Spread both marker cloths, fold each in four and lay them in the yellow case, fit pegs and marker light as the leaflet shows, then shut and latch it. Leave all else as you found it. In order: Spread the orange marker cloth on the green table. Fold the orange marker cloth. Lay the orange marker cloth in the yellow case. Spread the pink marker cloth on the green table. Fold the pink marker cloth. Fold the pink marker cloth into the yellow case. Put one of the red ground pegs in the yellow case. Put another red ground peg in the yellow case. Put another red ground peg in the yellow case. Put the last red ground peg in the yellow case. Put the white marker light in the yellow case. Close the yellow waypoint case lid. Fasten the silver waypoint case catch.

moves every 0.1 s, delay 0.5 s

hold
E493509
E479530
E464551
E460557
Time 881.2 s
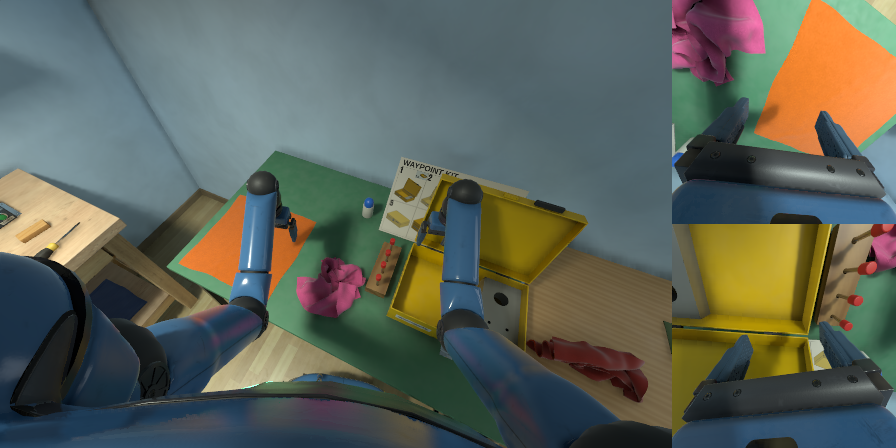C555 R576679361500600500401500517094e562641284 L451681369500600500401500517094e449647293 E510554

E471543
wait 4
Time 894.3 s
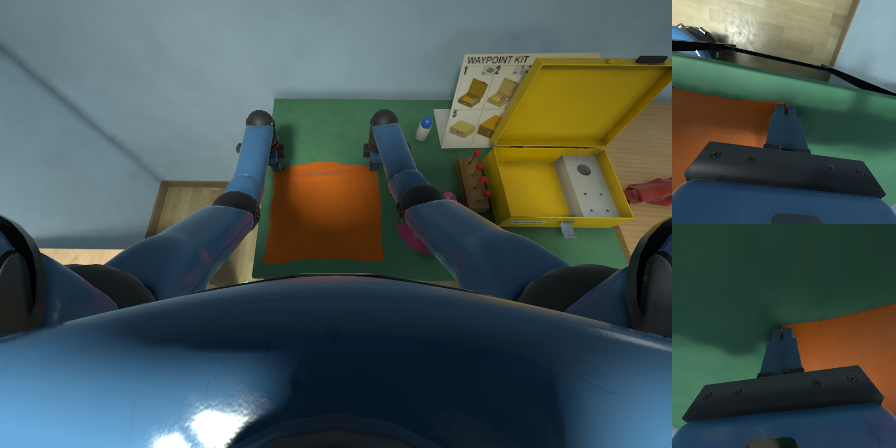C569 R531708386500600503501503400002e543630307 L444708384500600502500498600002e444633304 E500569

R500466469512500500500 L500466470512500500500
R500466467513500500500 L500466467512500500500
R500466466513500499500 L500466466512500500500
R501467464511501499500 L500467465512500500500
R501470463510500500500 L500470463511500500500
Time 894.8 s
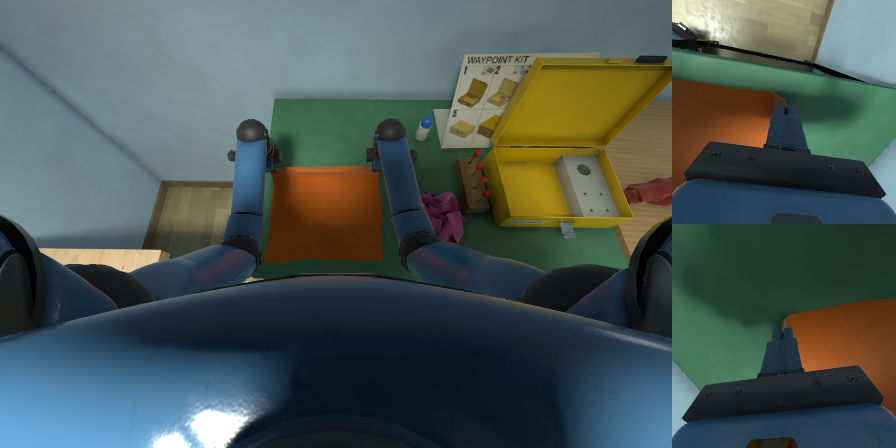C569 R532695377499598521500521402002e546642289 L444694375500598521500479598002e444644286 E500569

R500478463509500500500 L500478463509500500500
R500488463508500500500 L500488463507500500500
R500504463505500500500 L500504463505500500500
R500518462 L500518463
R500527463501500500500 L500527462
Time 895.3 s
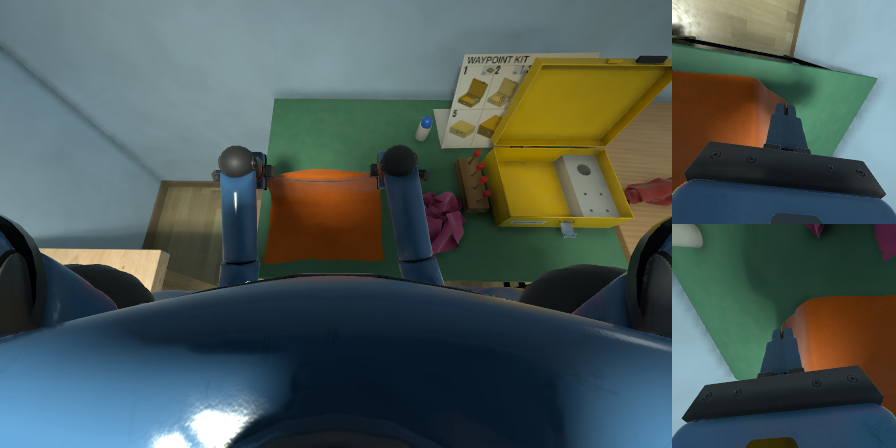C569 R532676358500590543500543410002e549650262 L444675356500590543500457590002e444651259 E500569

R500531464500500500500 L500531463
R500532464499500500500 L500532464499500500500
R500532465498500500500 L500532465498500500500
R501531466497500500500 L501531466497500500500
R500529467496500500500 L501529466497500500500
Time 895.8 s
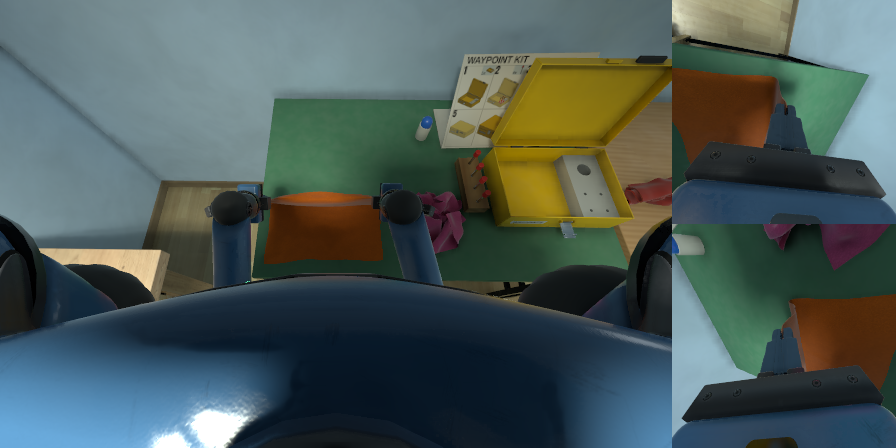C569 R532679335500585552500552415002e559649232 L444678333500586551500449586002e444648226 E500569

R500525469496500500500 L500524468496500500500
R500520472496500501500 L500520472495500500500
R500516482496500501500 L500516482
R500514492 L500514492498500500500
R500511499 L500511499
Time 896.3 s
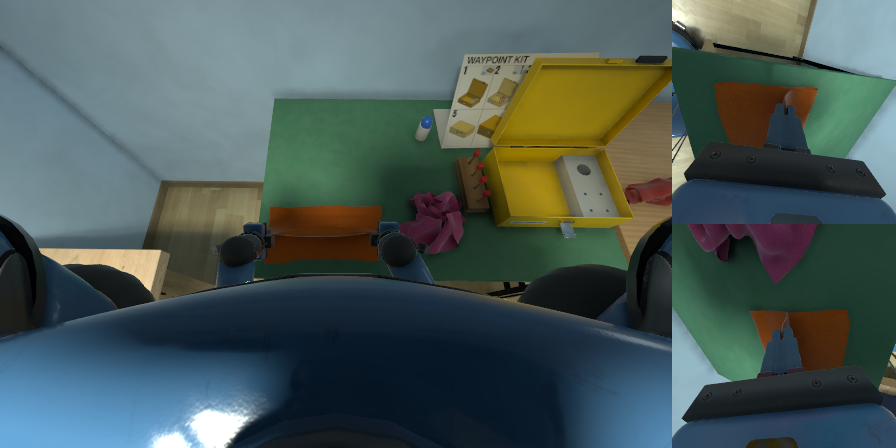C569 R532696315500588548500548412002e570643217 L445695314500588548500452588002e444640205 E500569

R500507502499500500500 L500507503
R499503502 L500503502
hold
hold
L500500500
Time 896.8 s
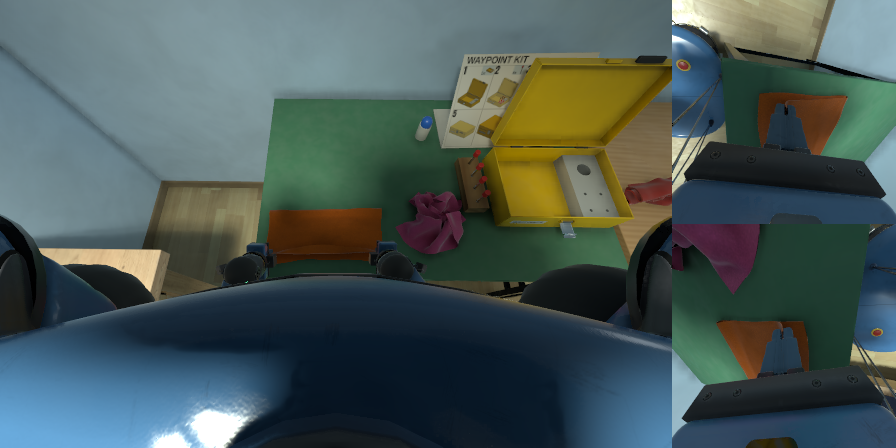C569 R532705307499590544500544410002e575641214 L445704305500590543500457590002e443637201 E500569

hold
hold
R500500501500500500521 L500500500500500500521
R500499500 L500499500
hold
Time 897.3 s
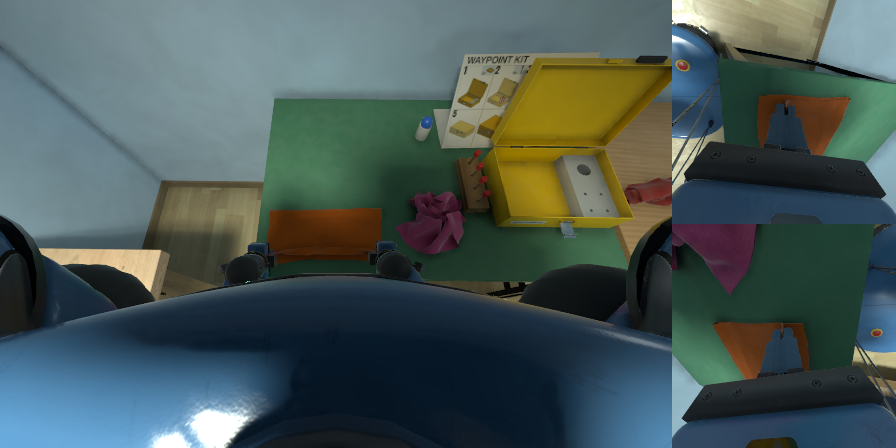C569 R532706308499590543500543410002e574641215 L445705306500590543500457590002e443637202 E500569

hold
hold
hold
hold
R500499500 L500499499
R500498499 L500498499
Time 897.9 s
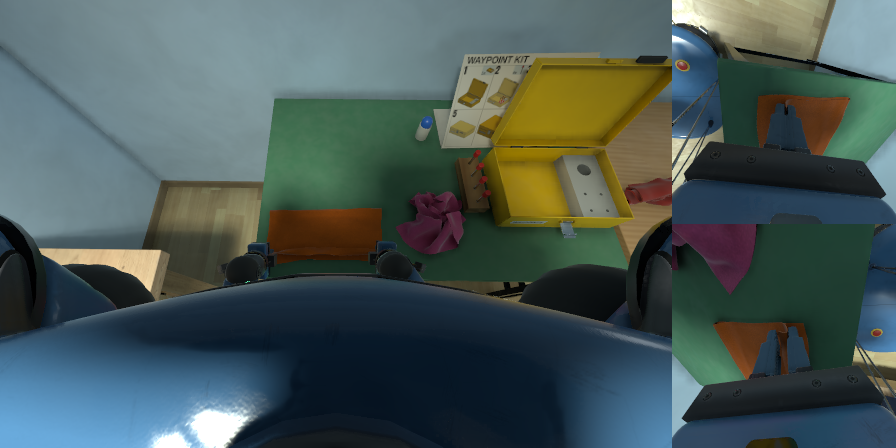C569 R532706308499590543500543410023e574641215 L445705306500590543500457590009e443637202 E500569

R500496498 L500496499
R500493498 L500493498
R499488498500499499500 L499487497499499499500
R495483499499497498516 L499483496499497499516
R485483506498492497500 L498484496498492497500
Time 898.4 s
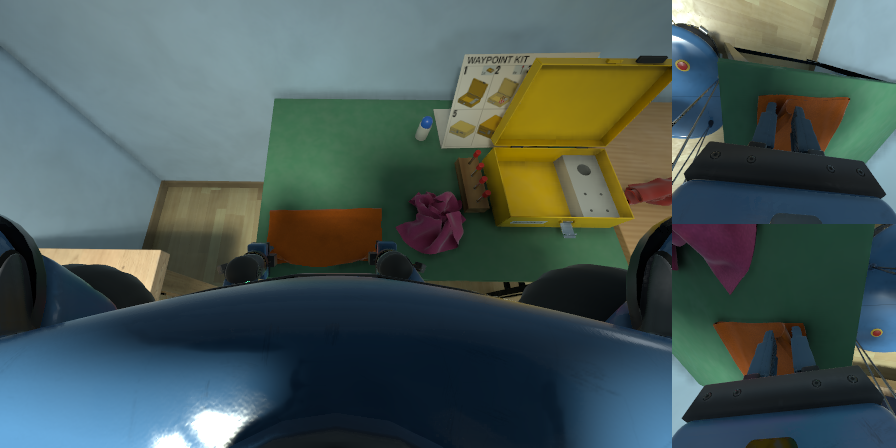C569 R532705308499590543500543410023e574641215 L445705305500590543500457590023e443637201 E500569

R475486515497487494500 L496487496497486494500
R465491523495481492500 L494491498495481492500
R458495528494478491500 L494496499494477490500
R456497531494476490500 L494498500494475490500
R456497531493475491500 L493498500494475491500
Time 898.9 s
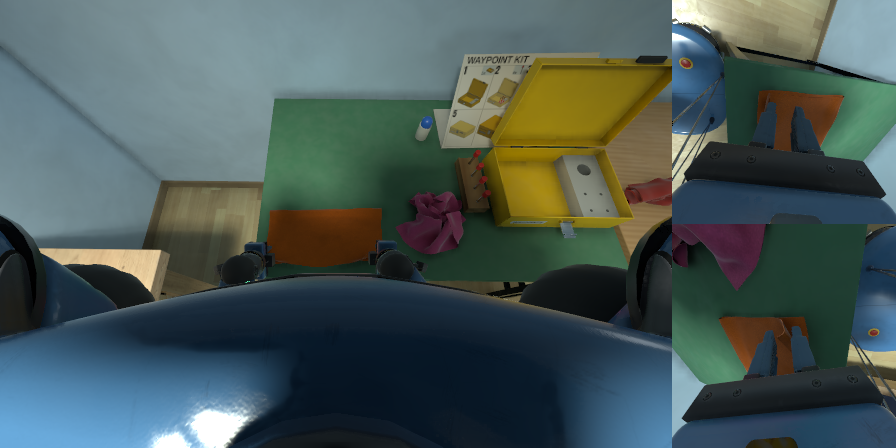C569 R531700307500590543502543410023e575641215 L445699304500590543497457590023e443636200 E500569

R455496530493475492500 L493498499494474492500
R455496528494476492500 L494498499494474492500
R453498523494476493500 L497499499494475493500
R451501518493476495500 L500501499494476494500
R449503513492476496500 L502503500495477494500
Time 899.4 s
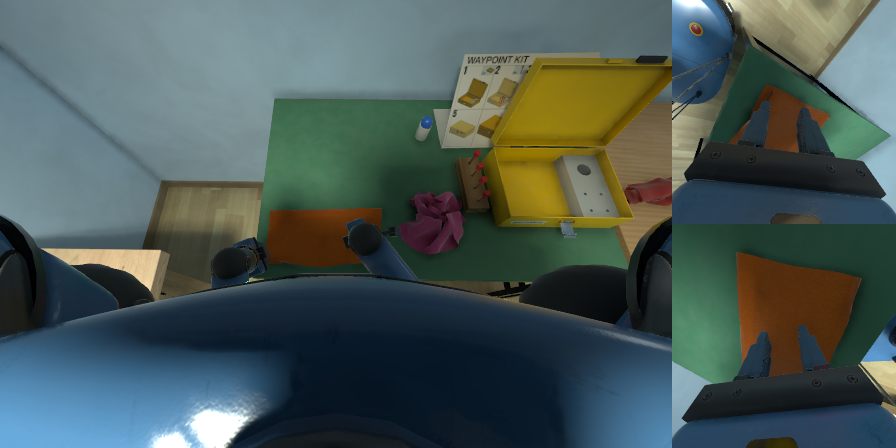C569 R509695321500594533546530416039e558651243 L441695302500594533453471583039e449639204 E500569

R446503508492476496500 L504504500497478495500
R446504506492476496500 L506505499497478496500
R446504505492476498500 L506505500496478495500
R448504505492477499500 L506505501496478495500
R452504505493478499500 L505504500497479496500
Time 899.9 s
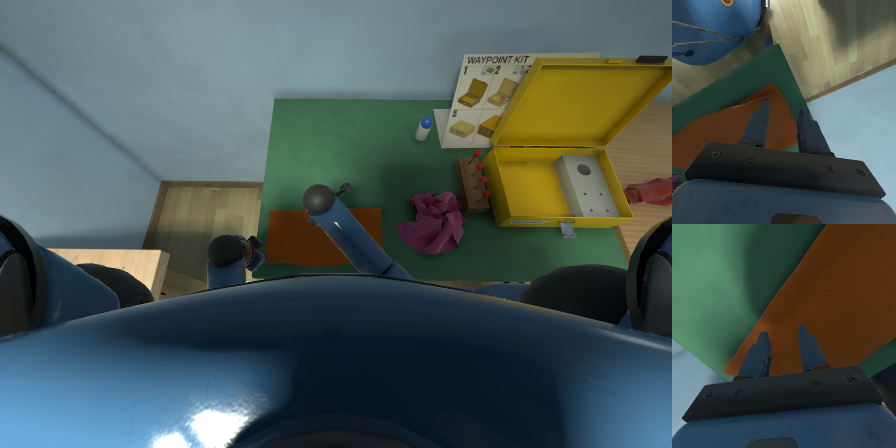C569 R482695334500598520582511444039e535648267 L440695302500597522416488552039e449642210 E500569

R463503504495483500500 L504503500498485498500
R476502502496490501500 L503502500498490499500
R489501501498495501500 L502501499499495499500
hold
hold
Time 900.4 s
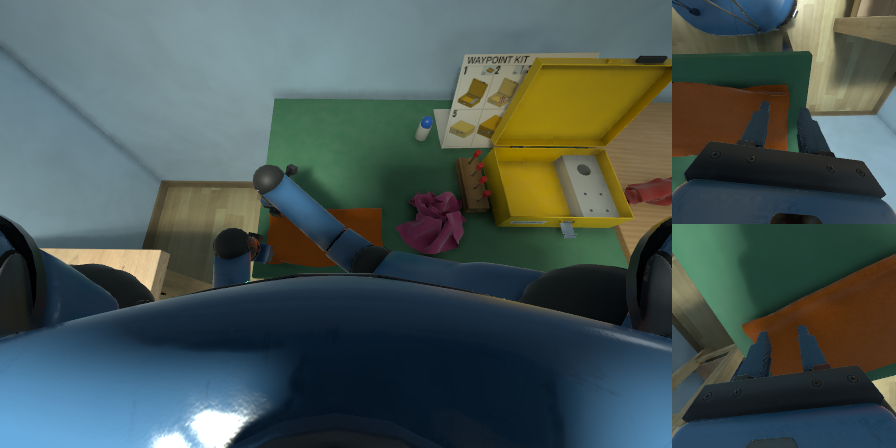C569 R453698337501600505599500487039e511634284 L443697302500599516401498513039e445644214 E500569

hold
R500509501 L500508500
R499518502 L500517500
R499522502500501500500 L499522499
R499521503 L499521499
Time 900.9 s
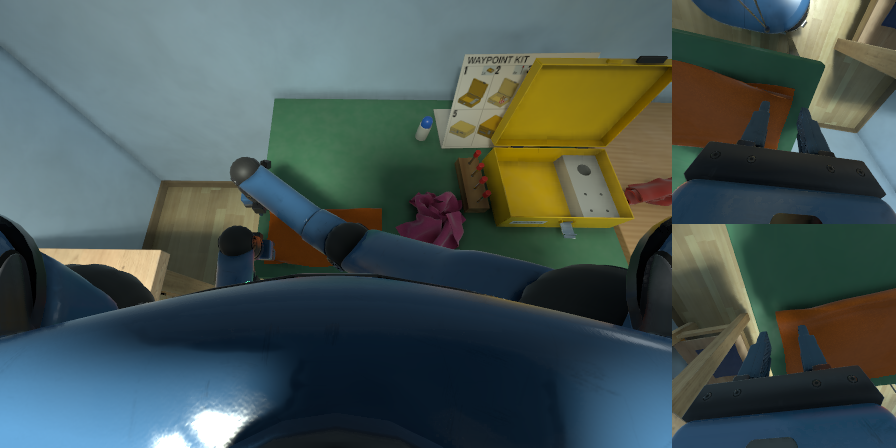C569 R444698338501600500600499501039e505628288 L444698302500599514400500500039e445644214 E500569

R500515502 L500515500
R500508500 L501508500
L501503500501500500500
R501502499
hold
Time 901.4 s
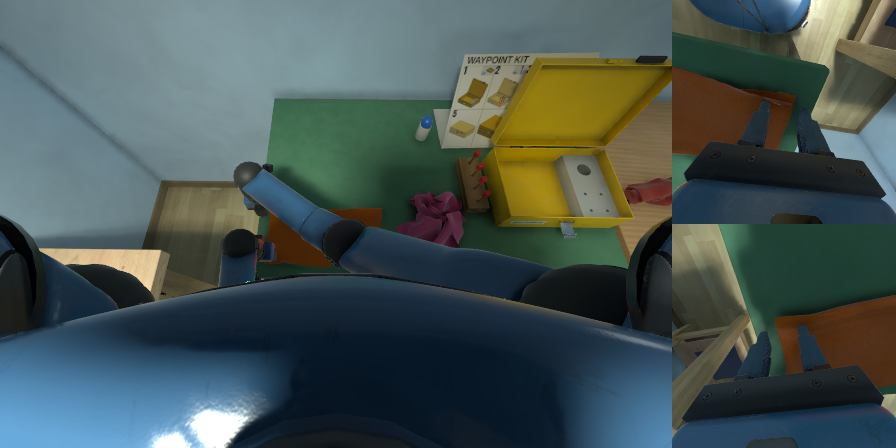C569 R443705339500600500600500500039e503626290 L444705302500599514400500500039e445644214 E500569

hold
R501503500
L500502499
R501503500500500501500
L499501500
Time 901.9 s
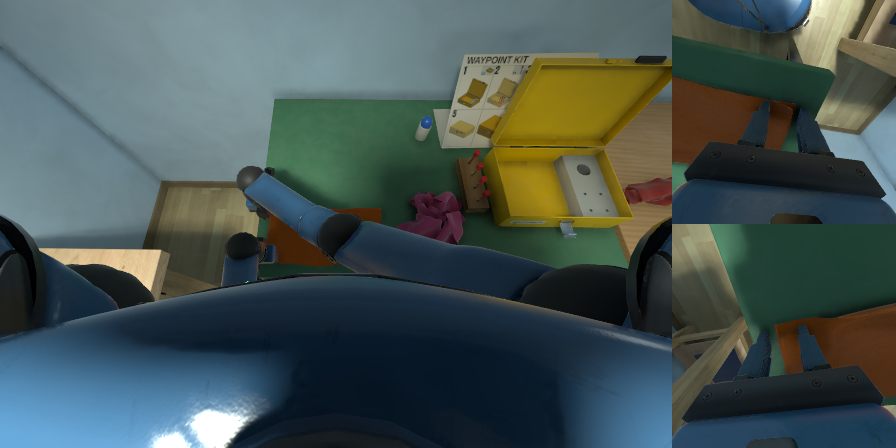C569 R443709340500600500600500500039e501624292 L444709303500599515400500500039e445644215 E500569

hold
hold
R501504500500500500460 L500501499500500500460
hold
R501503499
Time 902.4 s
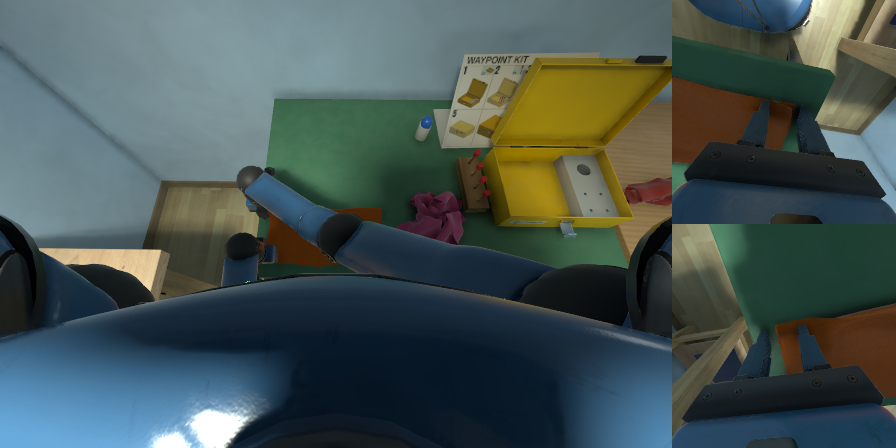C569 R443709340500600500600500500040e502624292 L444709302500599515400500500039e445644215 E500569

hold
hold
hold
L499501500
hold
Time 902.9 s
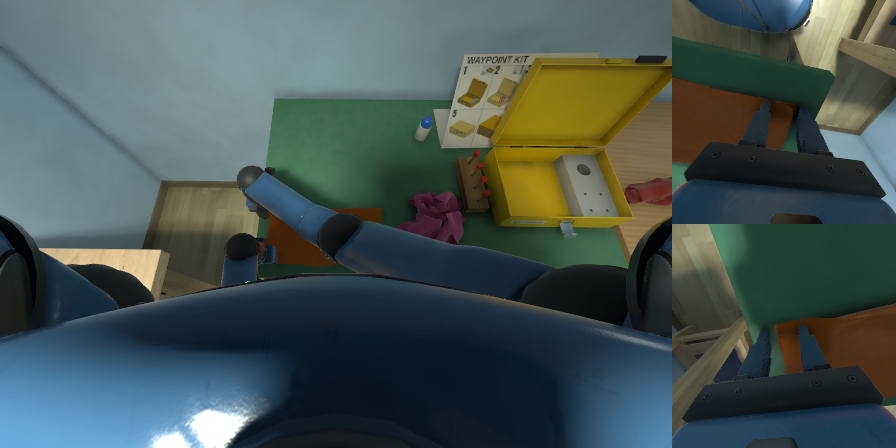C569 R443709340500600500600500500034e502624292 L444708302501599515400501500023e445644214 E500569

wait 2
R502499500 L502497500
R506493500 L505491500501500499500
R511483501 L510482500502500497500
R516474500500501500500 L516475500503500496500
R523469500 L523470500503500494500
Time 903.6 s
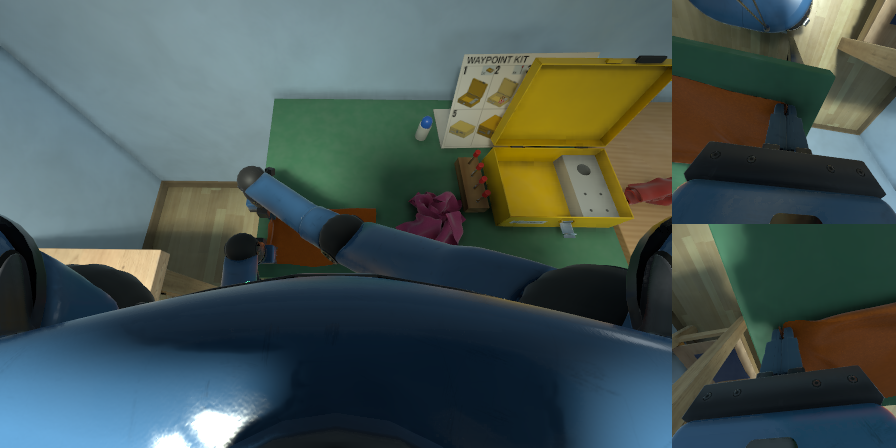C569 R443709339500600500600500500004e502624292 L443708302501599515400501500004e445644214 E500569

R528466500501501500500 L528467499501500492500
R532464500502502501500 L531465500500500491500
R534463501502502502500 L533464501500500489500
R536465501503502503500 L535465502498500488500
R537466501505502504500 L536466502496501488500
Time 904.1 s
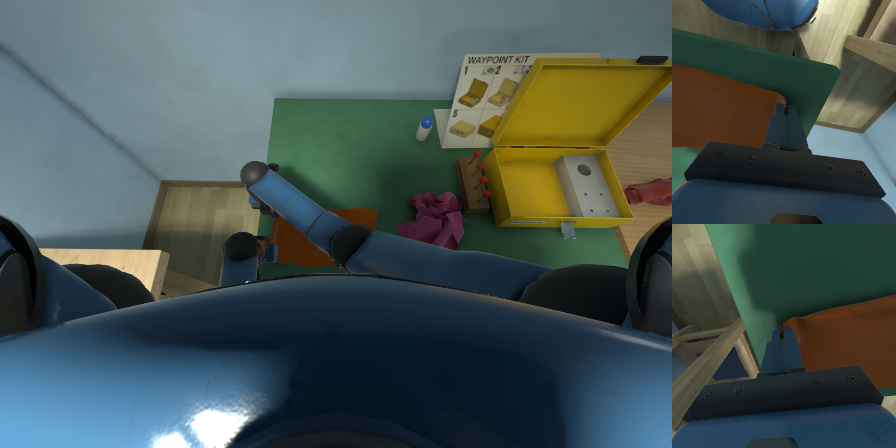C569 R448702339499600500600501499003e509631287 L448701302504598518400504500004e443643212 E500569

R538469501508502506500 L537469501494502488500
R539473500509502507500 L538474501493502488500
R540485500507502505500 L539485501495501490500
R539499501503502501500 L539499501499500493500
R539515501498502497500 L538515501502499497500
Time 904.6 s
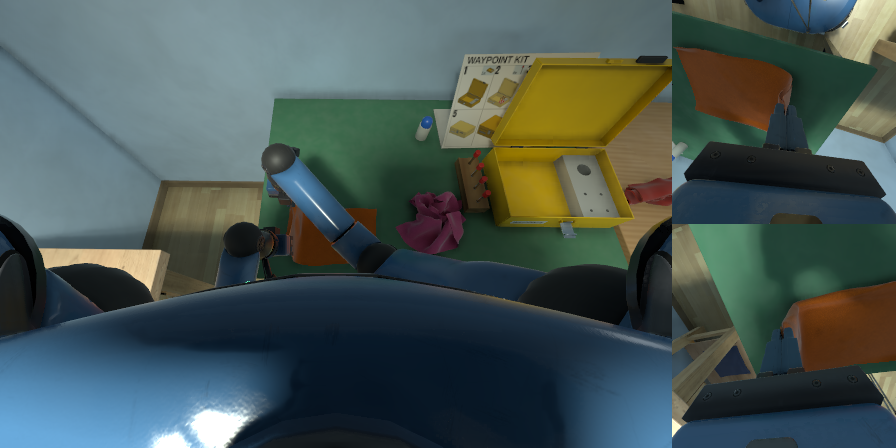C569 R466682340495600505600505496003e523641281 L466682303522596519402522499004e437644216 E500569

R538527501494503495500 L537528500505498500500
R537532501493503494500 L537533500506498500500
R537533501494502494500 L536534501505499500500
R536533501494502495500 L536534501503499500500
R536532501495502496500 L535533500502499500500
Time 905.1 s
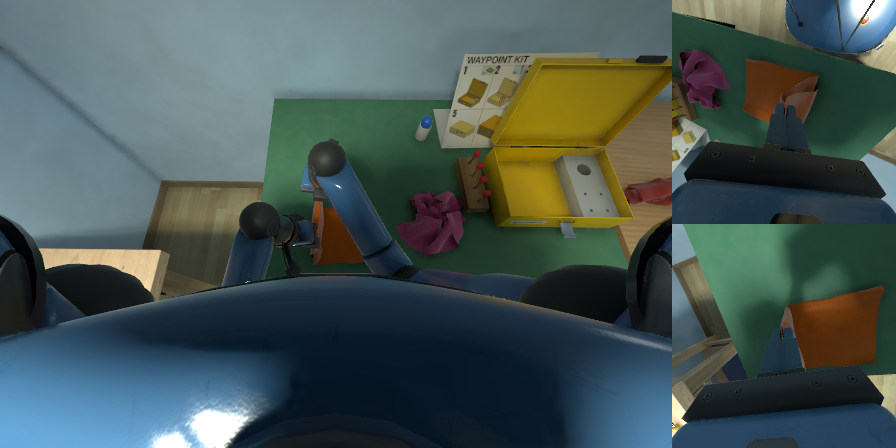C569 R487672340486598517599515494003e537648271 L487671303539591510408539499004e435648229 E500569

R535529501496502497500 L534530500501500501500
R532525501497502498500 L531527501500500502500
R525521501 L524523501500500502500
R517517500500501499500 L517518500500500503500
R508511500 L508512500
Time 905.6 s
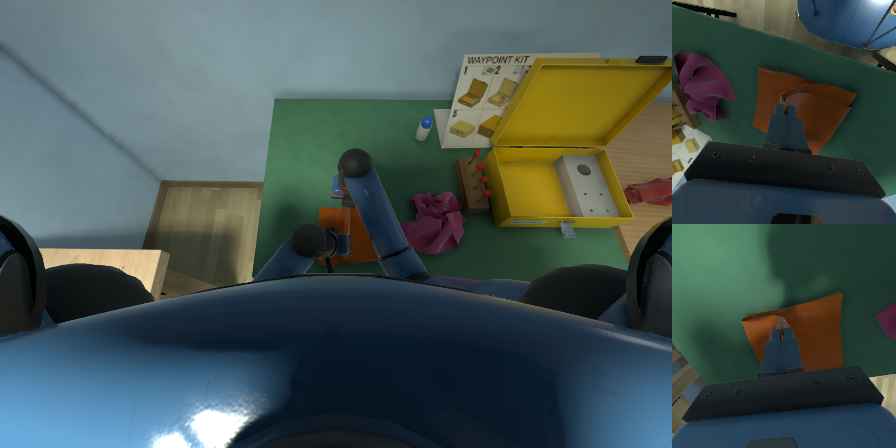C569 R510691341497600504599503488003e545649267 L510690304538591519408539499004e432650238 E500569

R502507500 L501508500
hold
L499501500
hold
R500500500
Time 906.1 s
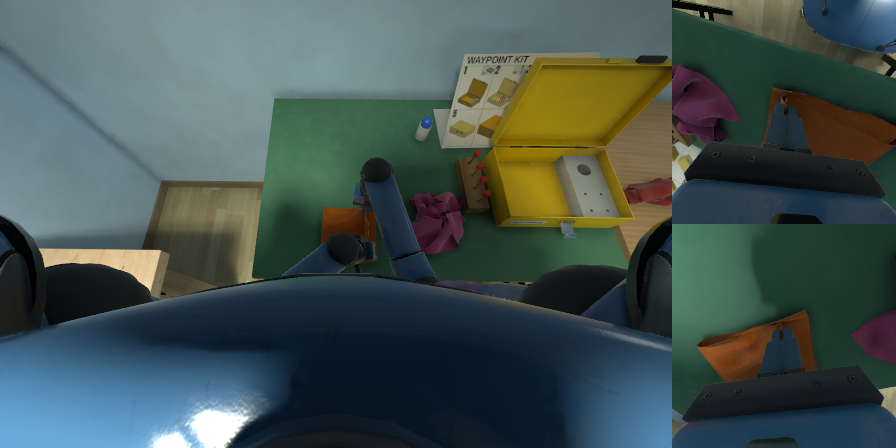C569 R524703341500600500599500485003e547650265 L523703304534592519406534499004e439651246 E500569

R500500500500500500527 L500500500500500500526
hold
R500499500
L500499500
hold
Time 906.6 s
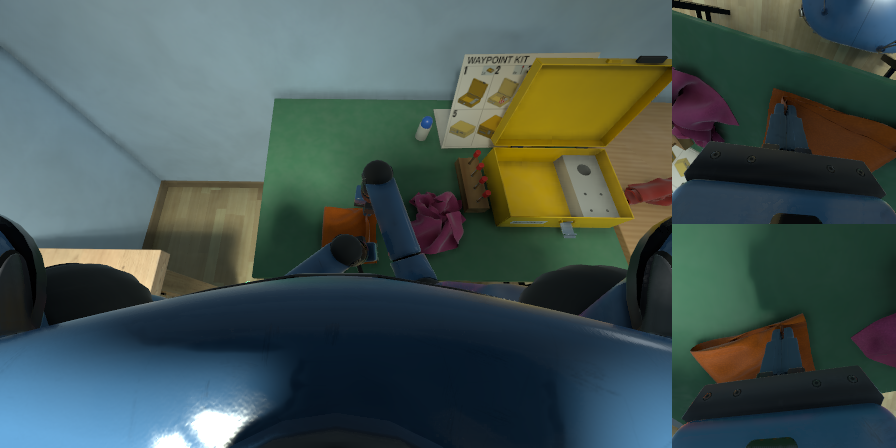C569 R524705341500600500599500485003e548650265 L523704304534592519406534499004e439651246 E500569

hold
hold
R500499500 L501499500
R501498500 L501498500
R501495500 L501496500
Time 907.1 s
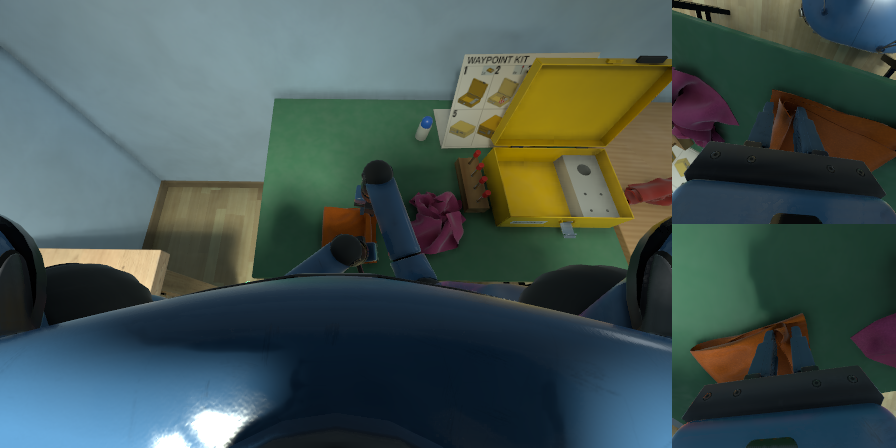C569 R524704341500600500599500485029e548650265 L523704304534592519406534499030e439651246 E500569

R502492500 L502492500
R501487500 L501487500500500501500
R497483500500499500514 L497483500501500502514
R483486499500497500500 L484486499501500505500
R469491499500496500500 L470492499501500509500
R456496499499495500500 L457497499502500512500
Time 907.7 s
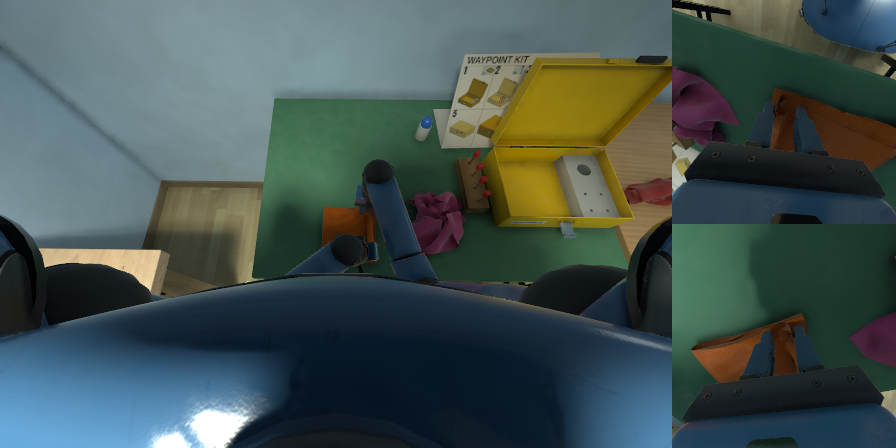C569 R524703341500600500599500485030e548650265 L524703304534592519406534499030e439651246 E500569

R447501499499494500500 L448502499503500514500
R446502499500494501500 L447503499503500515500
R451502499500495501500 L451503499502500514500
R464502499500496501500 L464502500502500510500
R477501500500497501500 L477501500502500507500
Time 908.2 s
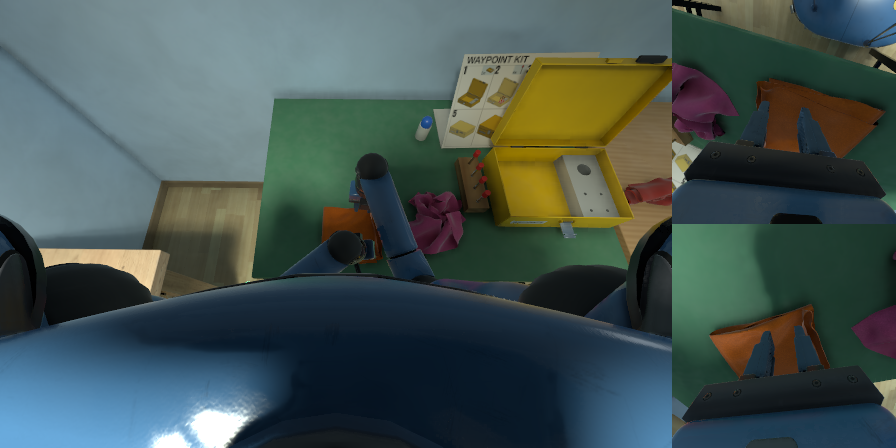C569 R515696341500600500599500490039e544649268 L515696304524595521403525500044e436650244 E500569

R489500500 L489501500
L497500500
hold
hold
R502509501 L501509499500499501500
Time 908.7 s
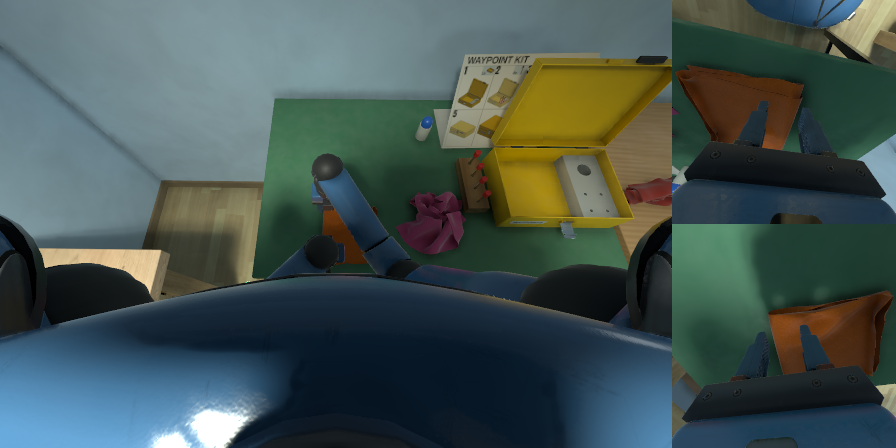C569 R491697340500600500600500499044e536646274 L492697303503597524400503500044e430649237 E500569

R503518503 L503519498
R504523504 L504523497499500500500
R503522504501500500500 L503522497
R502516502 L501516498
R501508500 L500508499
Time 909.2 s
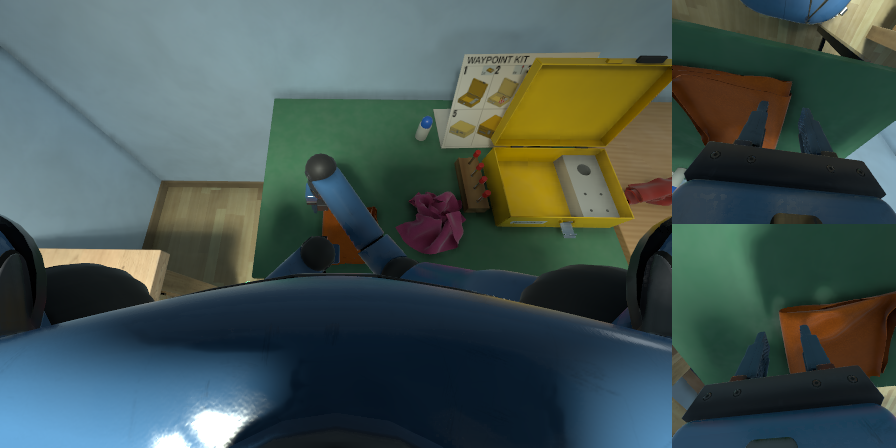C569 R488698340499600500600501500044e534646275 L488697303500597525400500500044e428649236 E500569

R500503500 L500504499
hold
L499504500
hold
hold
